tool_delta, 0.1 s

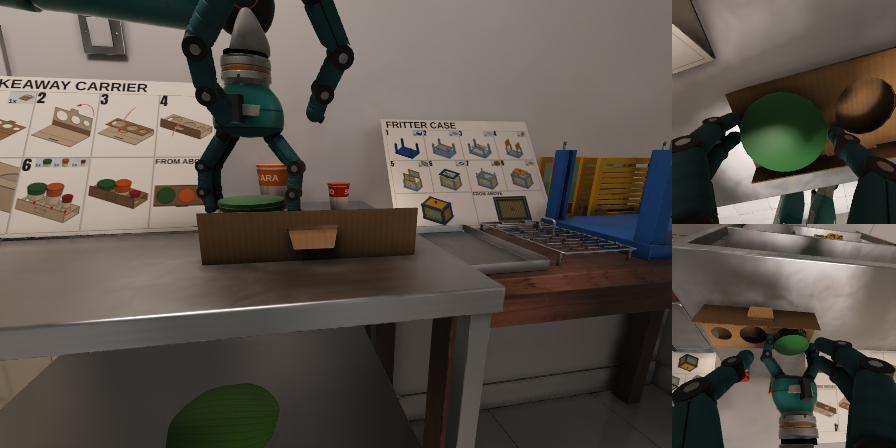R -59 -42 297, -16 87 48, -95 -1 -30, 66, tips 0 -42 146, 12 41 147, -12 41 147. L -113 68 415, -2 100 4, 99 3 -16, 97, tips 0 58 145, 12 -56 147, -12 -56 147. Base. Head 34 13. Camera 135, 0 23 97, 100 0 0

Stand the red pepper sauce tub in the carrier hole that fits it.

R500500500500500500499t500500500i500500500m500500500 L500500500500500500503t500501500i500499500m500499500 E500500
